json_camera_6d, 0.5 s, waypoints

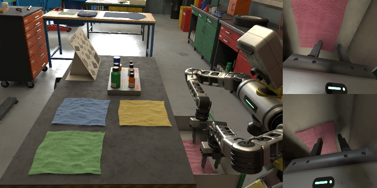R 307 249 1245, -4 99 16, 100 3 7, 50. L 315 331 1094, -6 88 46, 100 4 7, 50. Base. Camera 1474, 6 -89 -46
{"right": {"position": [0.307, 0.249, 1.245], "rotation": [-0.060, -0.162, 0.985, 0.997, 0.034, 0.066], "gripper": 0.050}, "left": {"position": [0.315, 0.331, 1.094], "rotation": [-0.043, -0.466, 0.884, 0.997, 0.037, 0.068], "gripper": 0.050}, "base": [0.000, 0.000, 0.000]}

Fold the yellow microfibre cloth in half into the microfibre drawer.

{"right": {"position": [0.284, 0.081, 1.179], "rotation": [-0.058, -0.169, 0.984, 0.997, 0.031, 0.064], "gripper": 0.050}, "left": {"position": [0.294, 0.163, 1.027], "rotation": [-0.043, -0.474, 0.879, 0.997, 0.033, 0.067], "gripper": 0.050}, "base": [0.000, 0.000, 0.000]}
